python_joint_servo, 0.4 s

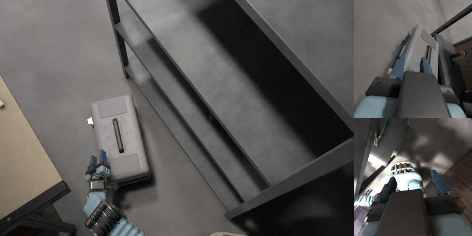R joints -14 12 15 61 -23 115 20, 424 -202 839, 0 0 -100, 0 -100 0, 94. L joints 60 57 -4 88 -52 -46 44, 482 676 235, 84 28 -47, 51 -72 48, 42. Torso joints 138. Camera 163 321 1743, 34 3 -94, 17 -98 3
right.servo_j([-0.237, 0.214, 0.261, 1.063, -0.401, 2.012, 0.350])
right.gripper.move(0.094)
left.servo_j([1.055, 0.997, -0.072, 1.528, -0.907, -0.805, 0.767])
left.gripper.move(0.042)
torso.move(0.138)

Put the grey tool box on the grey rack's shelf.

left.servo_j([0.845, 0.962, -0.158, 1.596, -0.654, -0.739, 0.372])
left.gripper.move(0.050)
